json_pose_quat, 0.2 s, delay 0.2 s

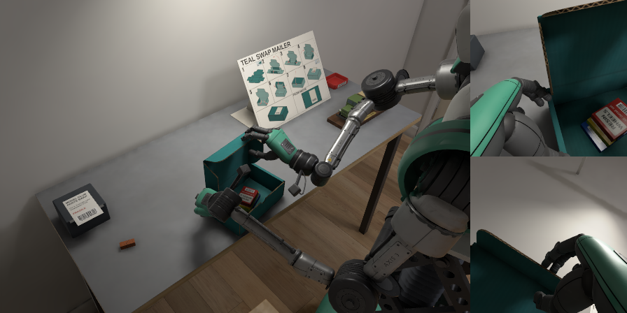R 526 65 213, 91 2 -41, 41 2 91, 34, tips 15 22 124, 23 72 125, 6 70 124, -10 40 66, -22 39 59. L 523 215 82, -4 -47 -88, -100 2 4, 81, tips 16 2 124, 23 -94 125, 6 -94 125, -10 -40 66, -21 -39 59. Base. Camera 68 807 919, 43 -62 -65, -82 -57 0
{"right": {"position": [0.526, 0.065, 0.213], "rotation": [0.382, 0.584, 0.602, 0.389], "gripper": 0.034, "thumb": [0.015, 0.022, 0.124], "index": [0.023, 0.072, 0.125], "middle": [0.006, 0.070, 0.124], "ring": [-0.010, 0.040, 0.066], "little": [-0.022, 0.039, 0.059]}, "left": {"position": [0.523, 0.215, 0.082], "rotation": [0.186, 0.681, -0.691, 0.157], "gripper": 0.081, "thumb": [0.016, 0.002, 0.124], "index": [0.023, -0.094, 0.125], "middle": [0.006, -0.094, 0.125], "ring": [-0.010, -0.040, 0.066], "little": [-0.021, -0.039, 0.059]}, "base": [0.000, 0.000, 0.000]}

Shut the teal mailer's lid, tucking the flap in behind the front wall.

{"right": {"position": [0.496, 0.073, 0.243], "rotation": [0.343, 0.600, 0.631, 0.353], "gripper": 0.047, "thumb": [0.015, 0.016, 0.124], "index": [0.023, 0.078, 0.125], "middle": [0.006, 0.077, 0.125], "little": [-0.021, 0.039, 0.059]}, "left": {"position": [0.522, 0.213, 0.071], "rotation": [0.179, 0.680, -0.692, 0.163], "gripper": 0.065, "thumb": [0.007, -0.005, 0.124]}}
